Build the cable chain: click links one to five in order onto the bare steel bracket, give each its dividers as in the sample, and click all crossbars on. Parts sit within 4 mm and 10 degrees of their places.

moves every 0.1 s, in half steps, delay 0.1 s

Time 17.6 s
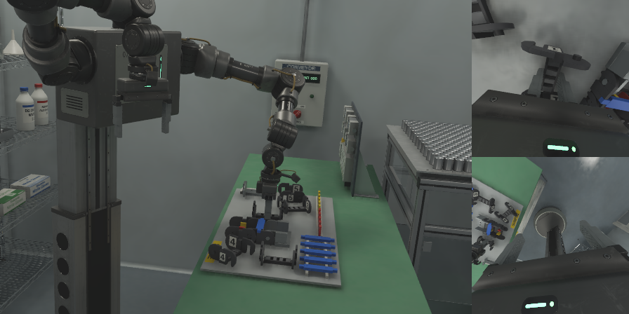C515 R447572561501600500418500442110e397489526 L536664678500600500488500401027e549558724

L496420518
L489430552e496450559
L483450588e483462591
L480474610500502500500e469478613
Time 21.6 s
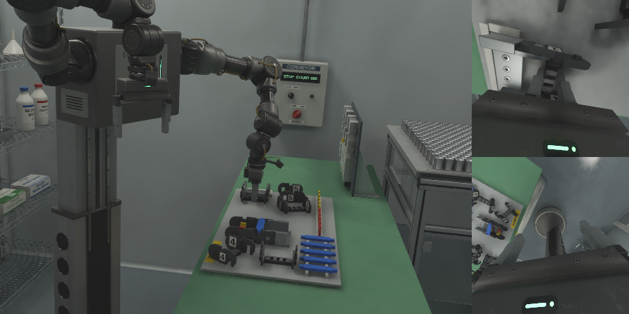C515 R447572561501600500418500442110e397489526 L527668727500600500486500401027e531552770

hold
L500496500500502500513
hold
hold
hold
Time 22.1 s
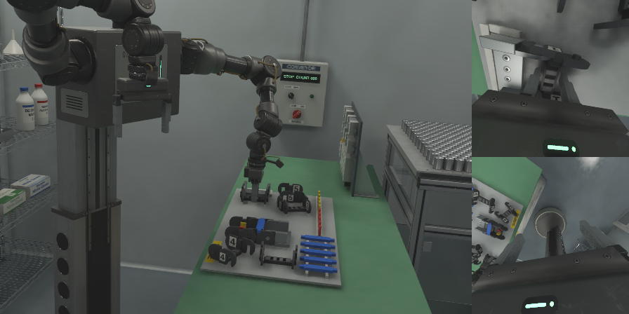C515 R447572561501600500418500442110e397489526 L527667727501600500485500401040e531552771

L497498501
L500482500
L500460500
L500438500500498500500
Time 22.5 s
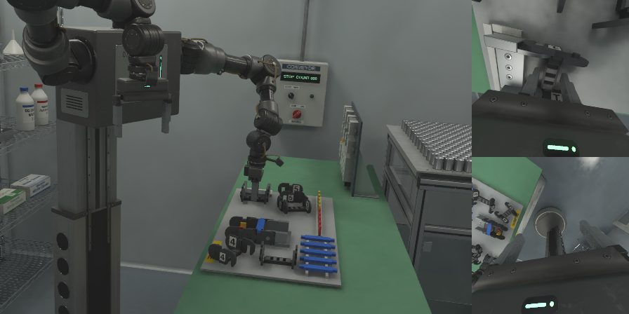C515 R447572561501600500418500442110e397489526 L527665727501600500485500401040e531551771

L505426496
L531430481502490501500
L561444463501482503500
L588466446502474501500
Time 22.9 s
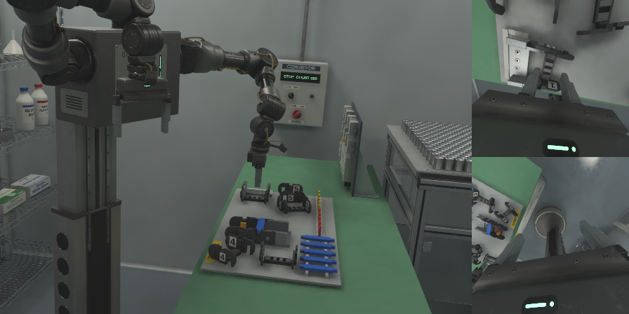C515 R447572561501600500418500442110e397489526 L531651725501600500490500401040e528546776

L598488438500472500500
L598500438500472500500
L592504444500472500500e546502427
L577508452500478500500
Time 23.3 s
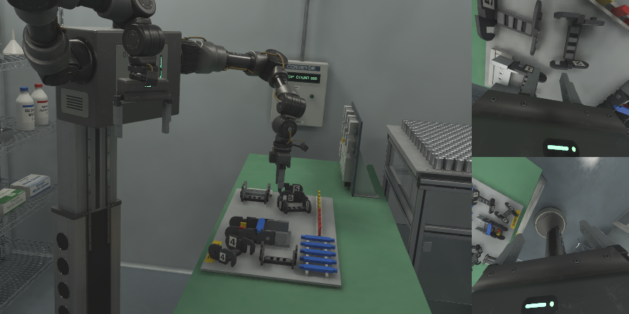C515 R448572561500600500418500442110e397489526 L550648713500600500509500400040e536545765

L561516463500484500500
L541526476501488498500
L523528486501492498500
L508518495
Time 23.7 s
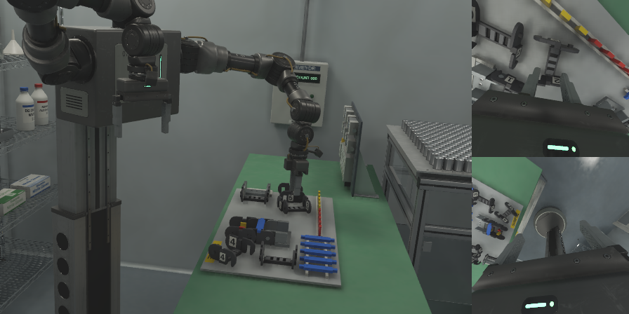C515 R447572561501600500418500442110e398489526 L561652706500600500521500402040e542547753

hold
L499500502
hold
hold
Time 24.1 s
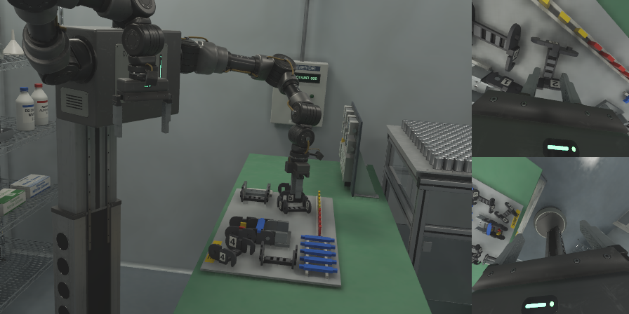C515 R447572561501600500418500442110e398489526 L562654706500600500521500402040e543548751

hold
L502516501
L502536501
L500552500
L501556498
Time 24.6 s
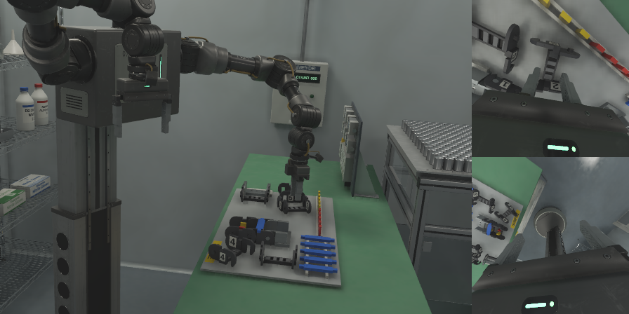C515 R447572561501600500418500442110e398489526 L562657706500600500521500402040e543550750

L498548499
L500534500
L498518499
hold
